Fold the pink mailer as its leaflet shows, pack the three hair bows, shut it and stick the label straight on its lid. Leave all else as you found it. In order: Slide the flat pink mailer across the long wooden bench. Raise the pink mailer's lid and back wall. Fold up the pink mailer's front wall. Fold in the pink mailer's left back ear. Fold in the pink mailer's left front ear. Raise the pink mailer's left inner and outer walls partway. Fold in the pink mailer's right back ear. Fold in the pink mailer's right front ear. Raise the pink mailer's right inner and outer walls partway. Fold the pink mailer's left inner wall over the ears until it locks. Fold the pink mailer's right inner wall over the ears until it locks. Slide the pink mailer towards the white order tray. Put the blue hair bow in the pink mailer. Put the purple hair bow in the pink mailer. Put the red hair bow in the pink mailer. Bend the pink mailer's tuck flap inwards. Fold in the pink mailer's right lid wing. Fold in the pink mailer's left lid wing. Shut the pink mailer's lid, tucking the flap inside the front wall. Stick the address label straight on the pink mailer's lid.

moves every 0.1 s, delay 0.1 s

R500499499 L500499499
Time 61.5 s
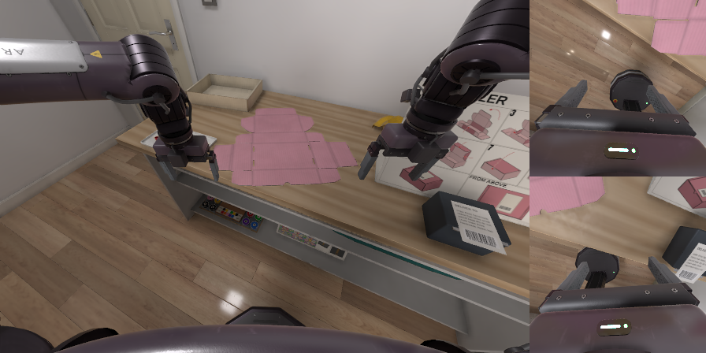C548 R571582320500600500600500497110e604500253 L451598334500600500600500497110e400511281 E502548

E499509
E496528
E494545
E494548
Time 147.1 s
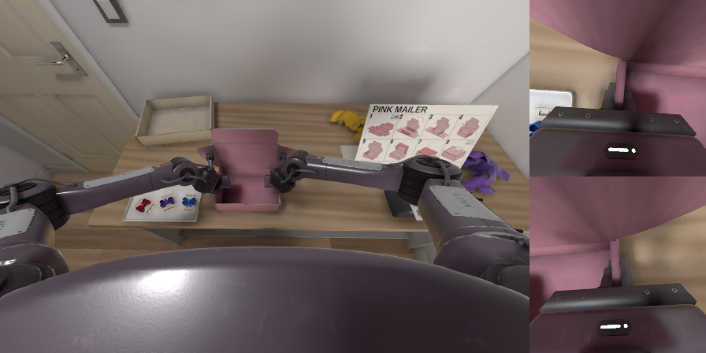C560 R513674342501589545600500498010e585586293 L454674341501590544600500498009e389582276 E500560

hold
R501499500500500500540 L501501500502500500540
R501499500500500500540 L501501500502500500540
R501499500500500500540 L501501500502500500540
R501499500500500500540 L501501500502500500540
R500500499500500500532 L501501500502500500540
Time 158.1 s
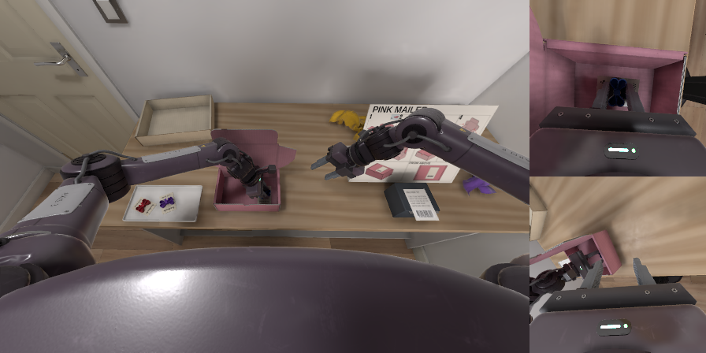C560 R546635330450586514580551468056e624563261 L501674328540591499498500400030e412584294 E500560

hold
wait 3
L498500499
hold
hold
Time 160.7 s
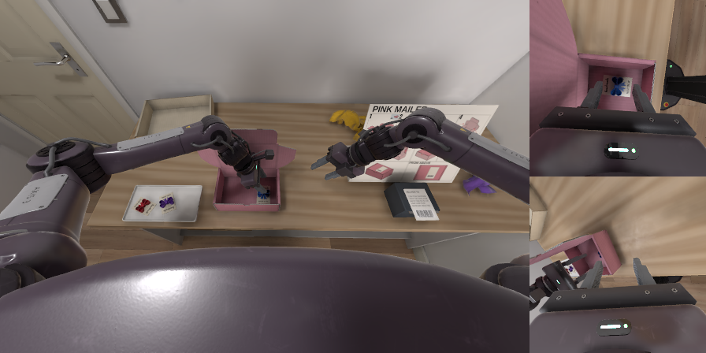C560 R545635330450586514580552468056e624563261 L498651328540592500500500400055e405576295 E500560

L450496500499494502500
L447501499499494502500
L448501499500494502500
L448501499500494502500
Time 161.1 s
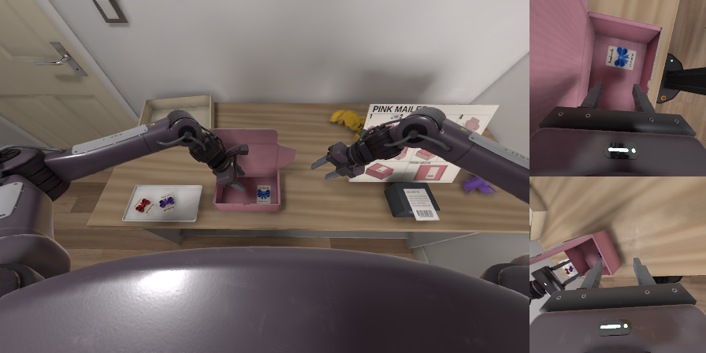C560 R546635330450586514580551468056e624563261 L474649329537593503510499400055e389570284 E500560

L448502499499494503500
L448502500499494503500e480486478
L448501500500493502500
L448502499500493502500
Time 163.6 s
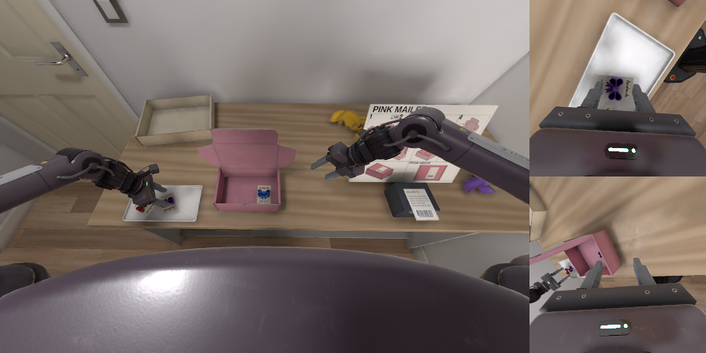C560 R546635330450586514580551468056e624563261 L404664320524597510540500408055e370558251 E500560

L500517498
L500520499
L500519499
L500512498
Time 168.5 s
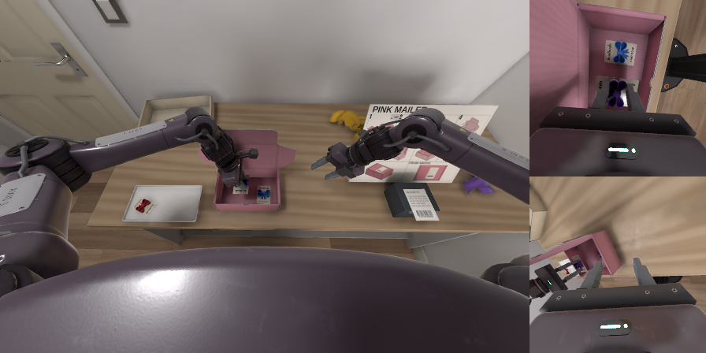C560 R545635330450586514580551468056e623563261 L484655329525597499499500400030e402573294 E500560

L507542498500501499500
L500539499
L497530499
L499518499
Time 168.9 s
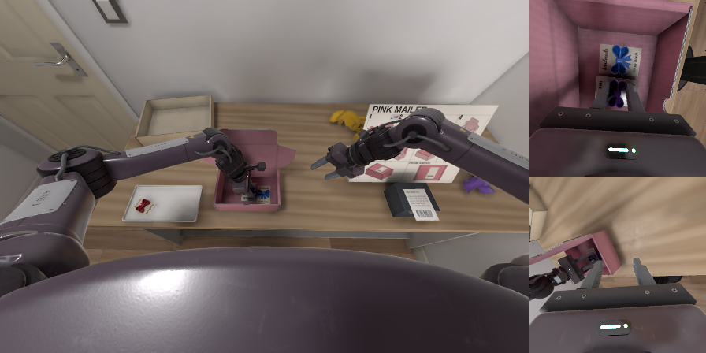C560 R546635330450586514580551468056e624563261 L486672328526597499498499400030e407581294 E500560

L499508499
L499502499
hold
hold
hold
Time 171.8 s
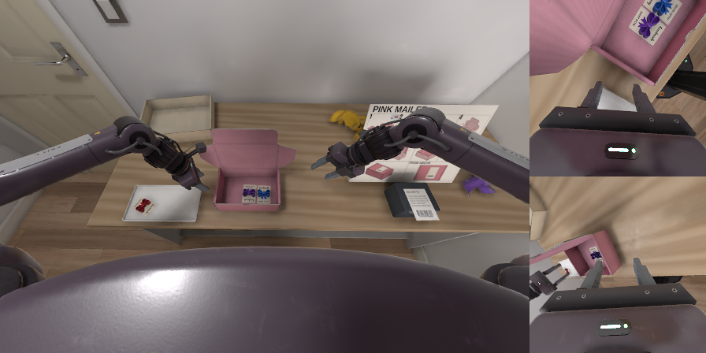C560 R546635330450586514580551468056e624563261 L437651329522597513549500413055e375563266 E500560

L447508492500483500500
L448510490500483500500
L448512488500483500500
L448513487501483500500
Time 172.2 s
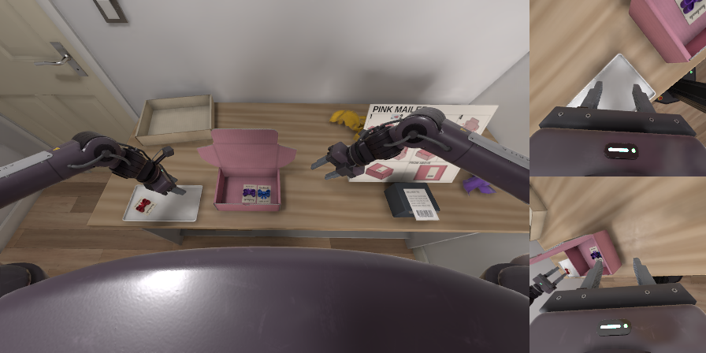C560 R546635330450586514580551468056e624563261 L414656325519597518570499429055e370558252 E500560

L448513487501483501500
L449512487500483501500
L449512488500483500500
L454511489500485500500
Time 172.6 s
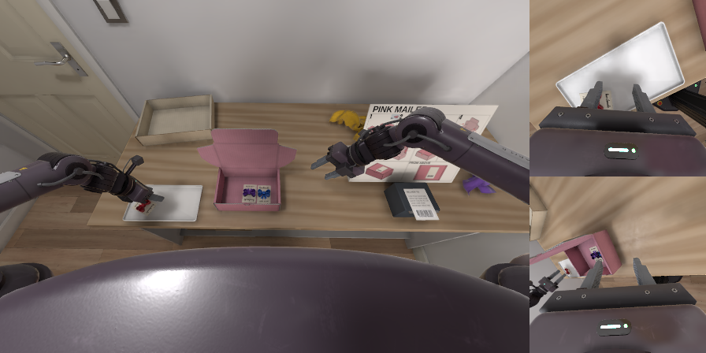C560 R546635330450586514580551468056e624563261 L393661320513597522585500447055e368554245 E500560

L464508490500488500500
L478505494501493500500
L491502497500497501500
hold
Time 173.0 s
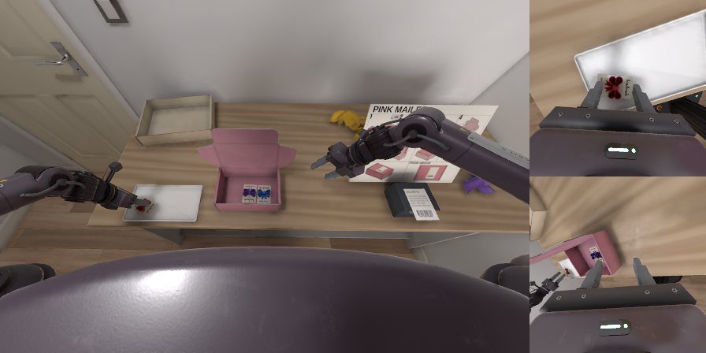C560 R546635330450586514580551468056e625563261 L380665317510597524592500461055e368552241 E500560

L502498500500500500500
L501498499
hold
L501504499
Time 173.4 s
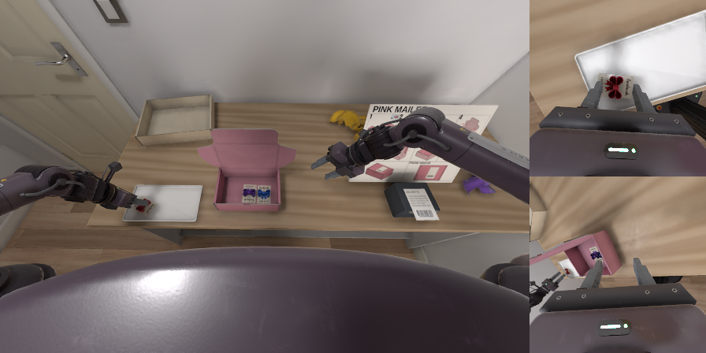C560 R546635330450586514580551468056e624563261 L380664317510597524592500461055e368552241 E500560

L501514499
L500520498
L500521499
L500515499
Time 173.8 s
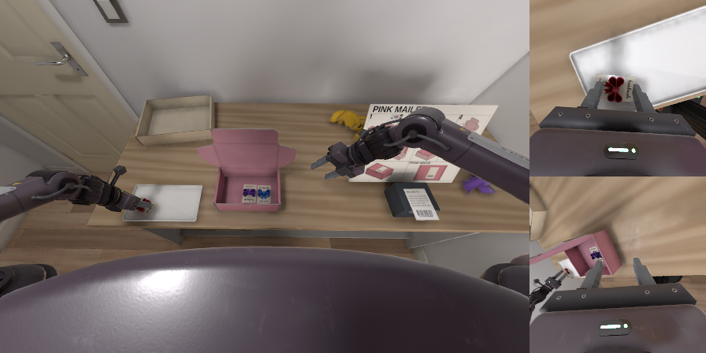C560 R546635330450586514580551468056e624563261 L379672317510597524592500461055e368555244 E500560

L501506498
hold
hold
hold
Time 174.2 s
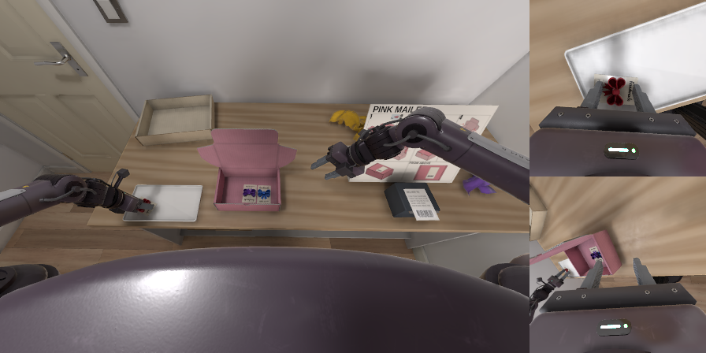C560 R546635330450586514580551468056e624563261 L379674317510597524592500461055e369556245 E500560

L501499500501500500497
L502499500
hold
L501499499500499500497
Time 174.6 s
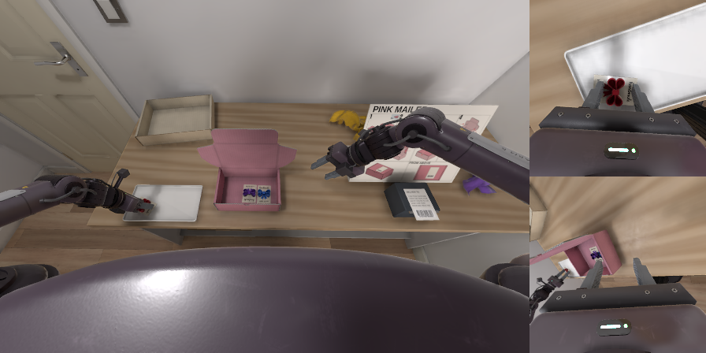C560 R546635330450586514580551468056e624563261 L380674317510596524592500461052e369556244 E500560

hold
L501499499500500500497
hold
L501499499500500500497
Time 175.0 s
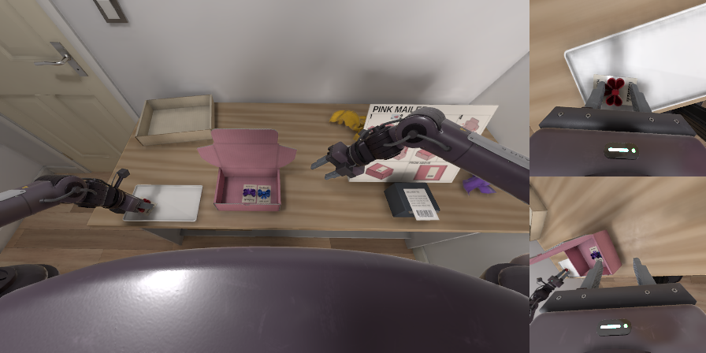C560 R546635330450586514580551468056e624563261 L380674317510596524592500461046e369556244 E500560

hold
L501499500500500500497
hold
L500499499500500500497
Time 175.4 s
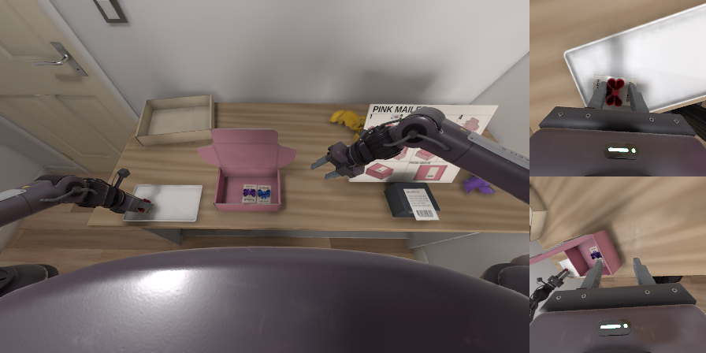C560 R546635330450586514580551468056e624563261 L380674318510596524592500461040e369556245 E500560

hold
L500499499500500500497
hold
L501499499500500500497
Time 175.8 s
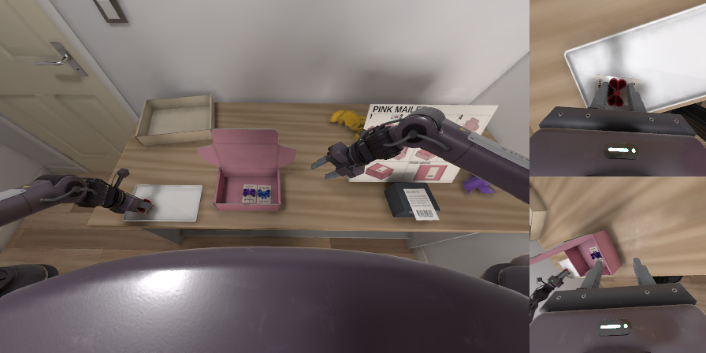C560 R546635330450586514580551468056e624563261 L380674317510597524592500461034e369556245 E500560

hold
L501499499500500501497
hold
hold
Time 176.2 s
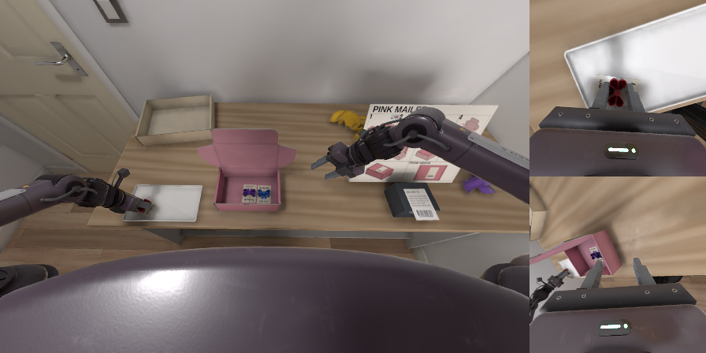C560 R546635330450586514580551468056e624563261 L380674317510597524592500461030e369556245 E500560

R497496502498501503500 L501491499
R491491506494503509500 L501478499
R487488508491504513500 L507470501501504500500
R486488509491504513500 L519469503500510500500
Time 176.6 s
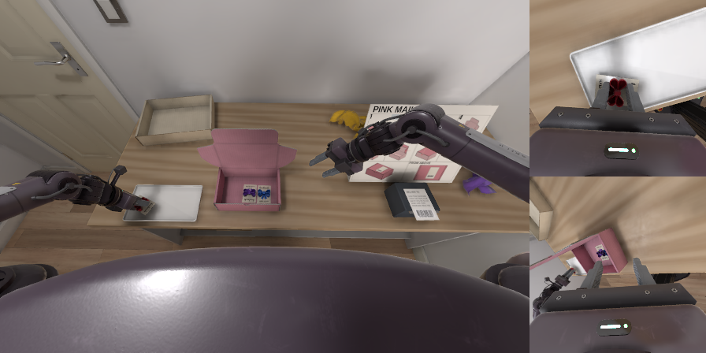C560 R542632333441580509572557461056e623565264 L381666318510596524591501459030e368552242 E500560

R486488509491505513500e494504511 L528475506500514500500
R486487509491505514500e494504510 L533485507500517500500
R486487510491504514500e493506510 L535492507500518500500
R486487510491504514500 L535493507500518500500
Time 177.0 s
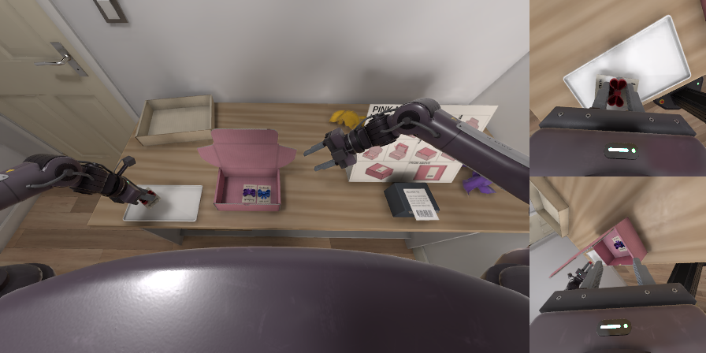C560 R536627337428569504558564449056e621566267 L393659320515597521580501441030e368552242 E500560

R486486510491505513500 L535493507500518500500
R486486509491505513500 L535492507500517500500
R487486509491505514500 L535492506500517500500e505509523
R487486510491505514500 L535493507500518500500
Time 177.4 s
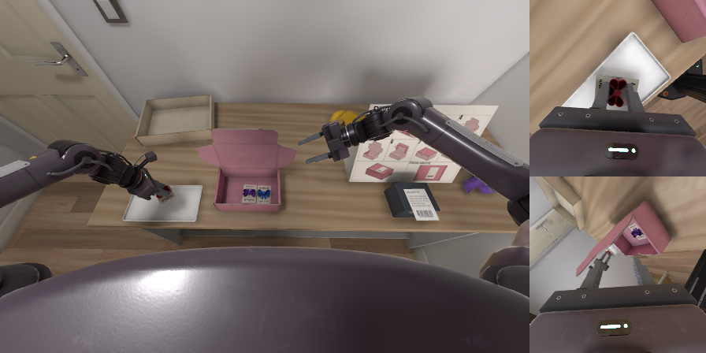C560 R529620342414551501538566435056e618571271 L410655324521597516559501419030e370557250 E500560

R487487510492504513500 L534493507500518500500
R488487510492504512500 L535493506499518500500
R491491506494503509500 L537492507500518500500
R497496501498502504500 L540493506500518500500
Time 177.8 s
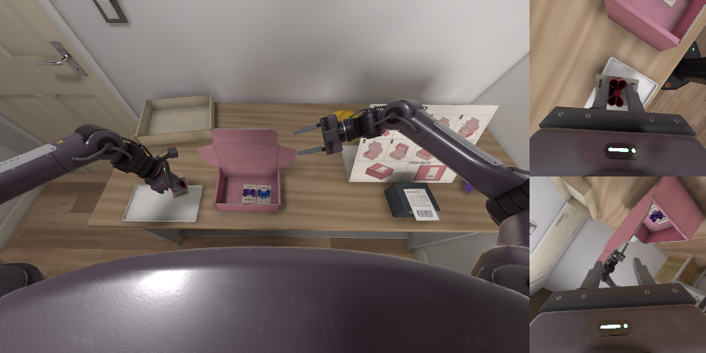C560 R524615347407536501524563426056e615574273 L424653327524597510537500407030e372560258 E500560

R500498499500501501500 L545495504500516500500
L550496502500514500500e519510534
L552498501500512500500e522509535
L552500500500510500500
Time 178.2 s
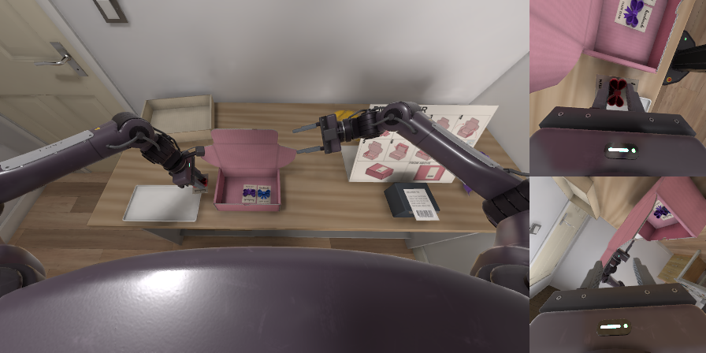C560 R524615347406534501522563425056e614576273 L444651329525597504514501401030e378565271 E500560

L552502499500509500500
L551504499500508500500
L538515499500506500500
L520532498500504500500
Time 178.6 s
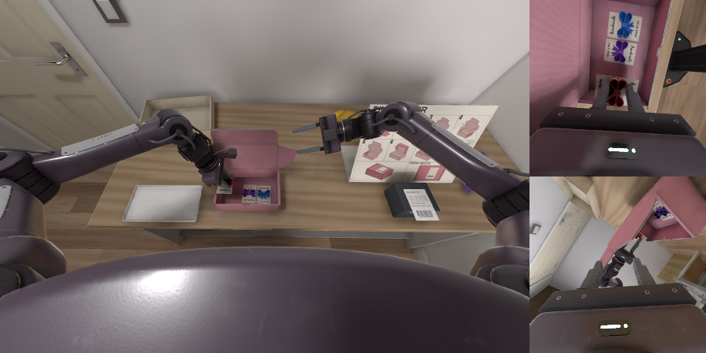C560 R524615347406534501522563425056e614576273 L467653329526597500500500400030e390570284 E500560

L507540498
L501539499
L499530500
L498521499
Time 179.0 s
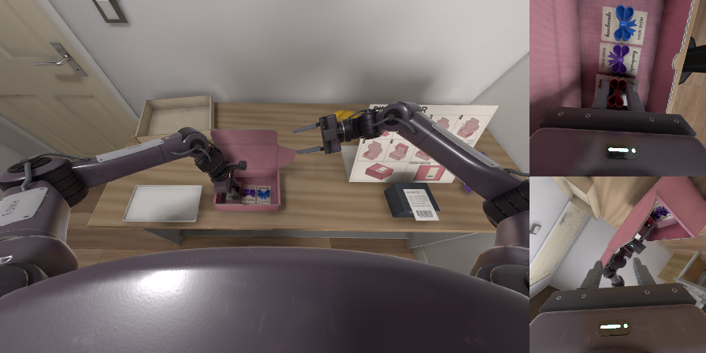C560 R524615347406534501522563425056e614575272 L470671329525597499498500400030e397579287 E500560

L499511499
L500504499
hold
hold
hold
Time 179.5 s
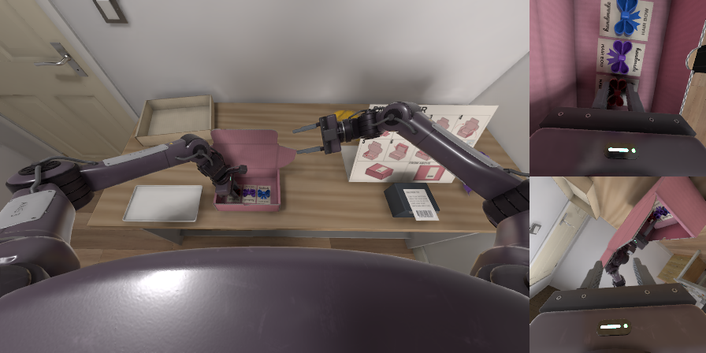C560 R524615347406534501522563425056e614576273 L470674329525597500498500400030e397580287 E500560

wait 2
R499499499
hold
R499499498
hold
L499500499500500500540
L499500499500500500540
R499499499 L499500499500500500540
L499500499500500500540
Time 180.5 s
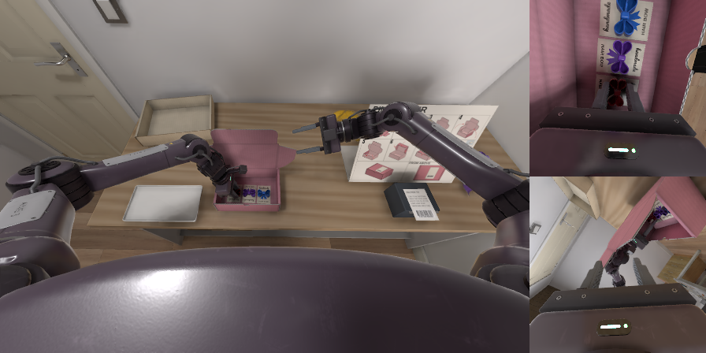C560 R523615347406534501522563425056e614576273 L470674329526597500498500400030e397580287 E500560

L499500499500500500540
L500499499500500500532
hold
hold
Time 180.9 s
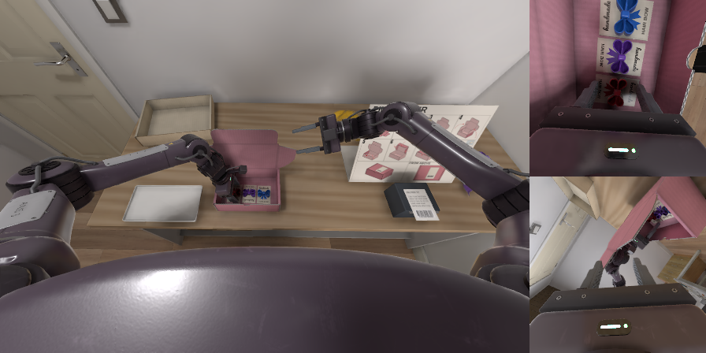C560 R523615347406534501522563425056e614576273 L470674329525597499498500400070e398580287 E500560

hold
hold
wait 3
L499494499e499495503
L499485499
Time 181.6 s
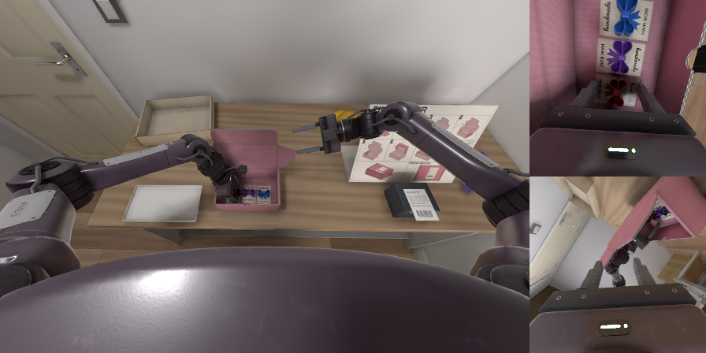C560 R523615347406534501522563425056e614576273 L470673329525597500498500400076e397579287 E500560

L500471499
L500459498
R492499501 L493455498501500499500
R480500506501499500500 L484459496500500497500
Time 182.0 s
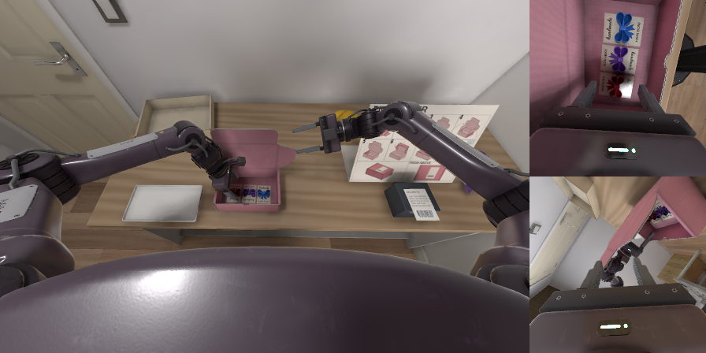C560 R523615347406534501522563425056e614575272 L470660329526597500498501400076e394574287 E500560

R470502507502499500500e480513518 L473476494499500495500
R466505504504498500500e478518513 L464498494500499493500
R470506500506498500500e480519510 L470513495500499495500
R478505498509497500500e485513507 L485516497500500498500
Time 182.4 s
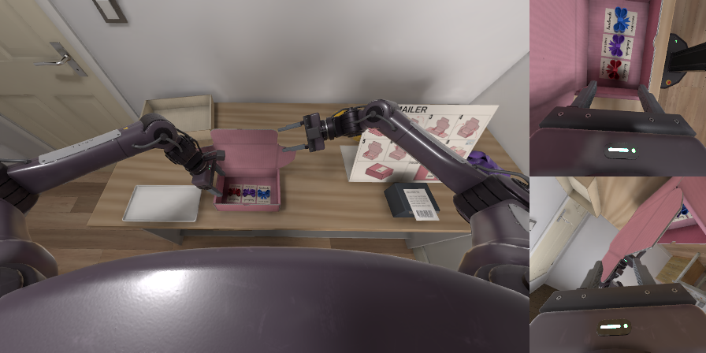C560 R510617350406534501524567430056e606583279 L457654327533594500499500400076e383569276 E500560

R489503499512496500500 L497514499
R500501500515495500500 L502514499
R505499500516494500500 L501512499
R505499500516494500500
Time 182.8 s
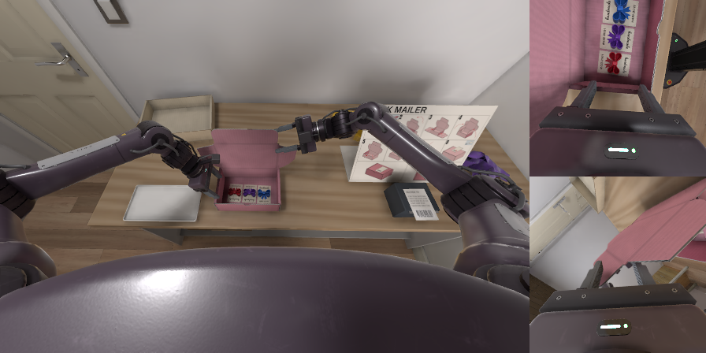C560 R507618350406534501529580448056e604583281 L455657328534594500499500400076e383570278 E500560

R503500499517494500500
R501501496517494500500
R500503493516494500500
R500506492516494500500
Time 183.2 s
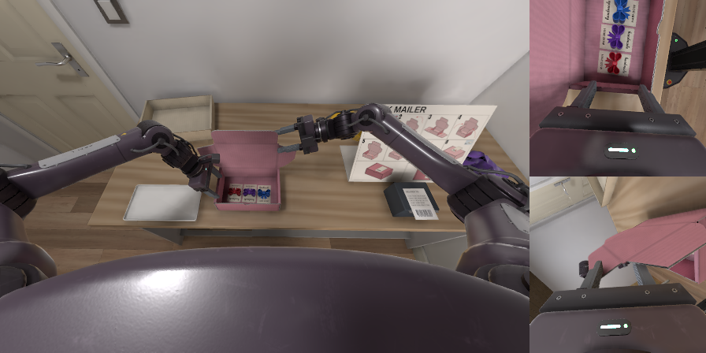C560 R508618349406534501532591473056e606582280 L455657328534594500499500400076e383570278 E500560

R501508493517494499500
R501511493517494499500
R501511493517494499500
R501511492517494499500
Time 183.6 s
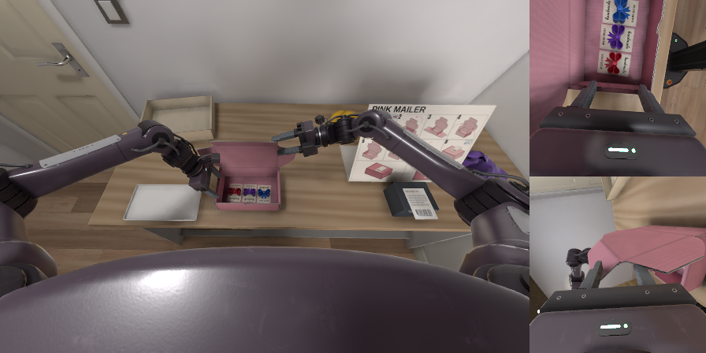C560 R508620345406533501533594500056e609582278 L455657329534594500499500400076e383570279 E500560

R501509493517494499500
R501508493517493499500
R501507494518493499500
R501507494518494499500e505495498
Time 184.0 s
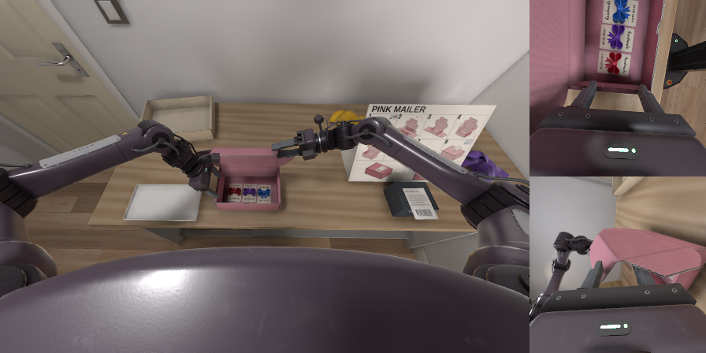C560 R508622342406533501532591527055e610581276 L455657329534594500499500400076e383570278 E500560

R500508495518494499500e505493499
R500509496518493499500e502496500
R499511497518493499500
R498513497517493499500
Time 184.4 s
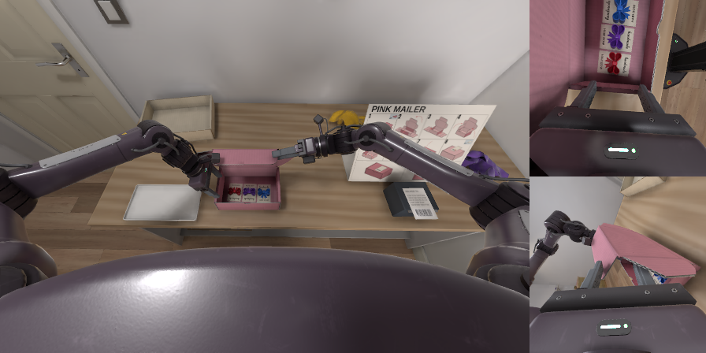C560 R508624340406534501529580552055e612579275 L455657329534594500500500400076e383570278 E500560

R498517498516494499500
R498521500514495499500
R498518500509497499500
hold
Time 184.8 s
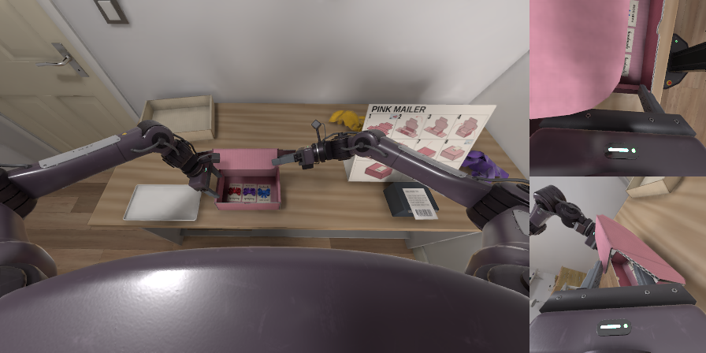C560 R507630339406534501525569568056e611580275 L455657329534594500500500400076e383570278 E500560

hold
hold
R505500500
R514498499
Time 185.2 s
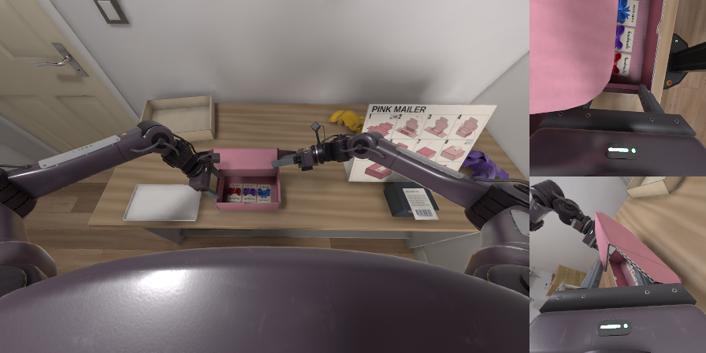C560 R508631338406534501525568569056e611580275 L455657329534594500500500400076e383570278 E500560

R525495498
R531491496
R530491496
R523494497
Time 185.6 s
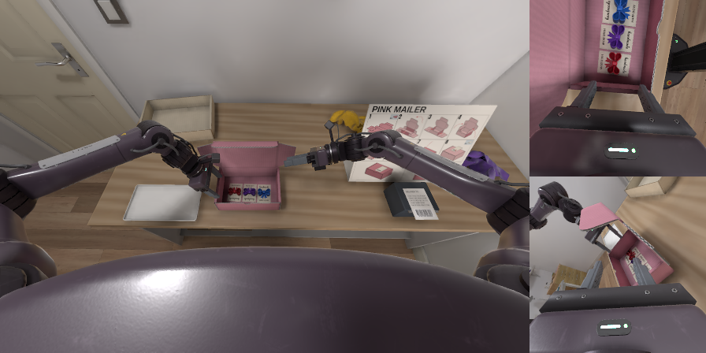C560 R519628337406534502526567569056e615577271 L455657328534594500500500400076e383570278 E500560

R514497498
hold
hold
hold
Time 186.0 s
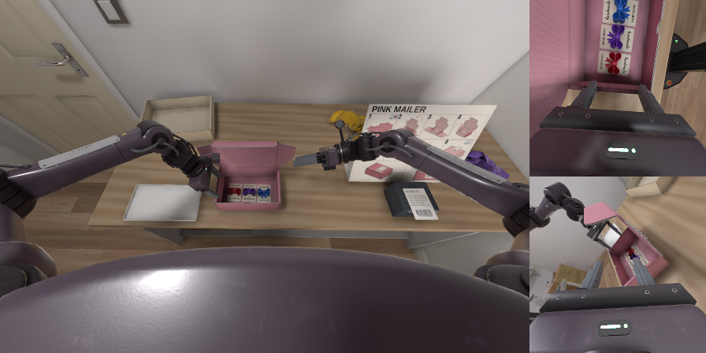C560 R524627336406534501526568569056e618574268 L455657328534594500500500400076e383570278 E500560

hold
R500500501
R500501502
hold
hold
